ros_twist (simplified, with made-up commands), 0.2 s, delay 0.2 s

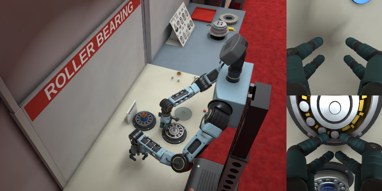R 399 31 55, 0 0 -100, 1 100 0, 16, tips 19 -16 130, 19 16 131, -19 9 128, -19 -8 128. L 470 331 83, 0 0 -100, -87 -49 0, 37, tips 18 27 131, 19 -27 131, -19 -26 131, -19 26 131. Base. Camera 49 1047 1499, 31 -62 -72, -92 -40 -5

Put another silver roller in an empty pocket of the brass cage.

right_twist: {linear: {x: -0.005, y: -0.061, z: 0.077}, angular: {x: -0.04, y: 0.00, z: 0.13}}
right_gripper: {position: 0.044}
right_thumb: {thumb_x: 0.000, thumb_y: 0.000, thumb_z: 0.000}
right_index: {index_x: 0.000, index_y: 0.000, index_z: 0.000}
right_middle: {middle_x: 0.000, middle_y: 0.008, middle_z: 0.003}
right_ring: {ring_x: 0.000, ring_y: 0.000, ring_z: 0.000}
left_twist: {linear: {x: 0.000, y: 0.000, z: 0.000}, angular: {x: 0.00, y: 0.00, z: 0.00}}
left_gripper: {position: 0.037}
left_thumb: {thumb_x: 0.000, thumb_y: 0.000, thumb_z: 0.000}
left_index: {index_x: 0.000, index_y: 0.000, index_z: 0.000}
left_middle: {middle_x: 0.000, middle_y: 0.000, middle_z: 0.000}
left_ring: {ring_x: 0.000, ring_y: 0.000, ring_z: 0.000}
cmd_vel: {linear: {x: 0.000, y: 0.000}, angular: {z: 0.00}}
